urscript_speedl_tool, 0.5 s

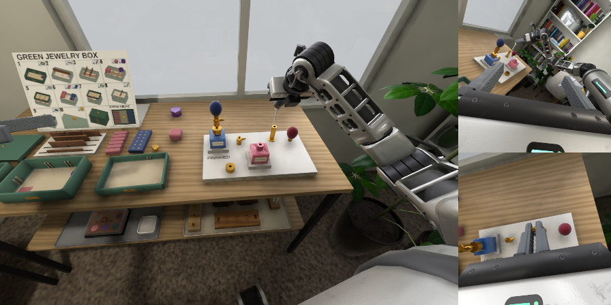R 158 303 515, -6 79 61, 100 0 10, 6. L -308 169 217, 92 7 39, 38 -42 -82, 110. Camera 1254, 0 72 69, 100 0 0

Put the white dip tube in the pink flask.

speedl(in_tool([-0.109, -0.106, -0.093, 0.15, -0.01, -0.19]), a=5) # right
rq_move(255) # right
speedl(in_tool([0.000, 0.000, 0.000, 0.00, 0.00, 0.00]), a=5) # left
rq_move(0) # left
